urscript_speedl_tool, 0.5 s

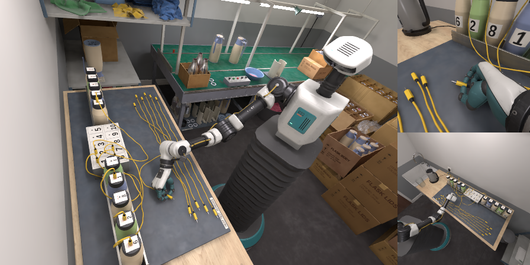R 46 858 445, 44 82 -37, -63 -1 -77, 0, tips 17 37 106, 19 57 107, 7 45 63, -11 43 56, -22 42 51. Base. Camera 870, 15 68 71, 98 -21 0

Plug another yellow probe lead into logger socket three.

speedl(in_tool([0.052, 0.003, -0.072, -0.02, -0.15, -0.10]), a=5)
rq_move(255)
set_thumb([0.000, -0.015, 0.010])
set_index([-0.002, 0.013, 0.009])
set_middle([0.000, 0.000, -0.003])
set_ring([0.000, 0.000, -0.002])
set_little([-0.001, 0.001, -0.004])
set_base([0.000, 0.000, 0.000])
